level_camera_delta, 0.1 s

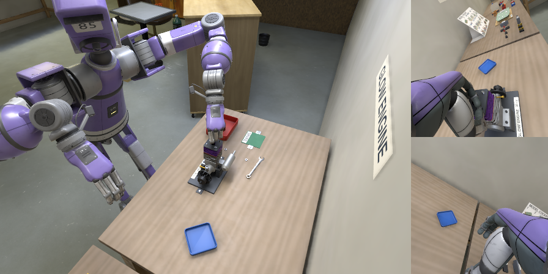R -259 534 395, 0 100 0, 78 0 -62, 69, tips 15 5 125, 21 89 125, 4 89 126, -12 89 122. L 20 639 681, 0 100 1, -7 -1 100, 0, tips 18 -36 106, 19 -56 108, 6 -45 65, -10 -42 57. Base. Camera 796, 0 68 74, 100 1 0

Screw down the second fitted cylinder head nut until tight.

R500500500500500500501t500500500i500500500m500500500r500499500 L500501499500535500500t501491496i501509495m500500498r500500500 B500500500
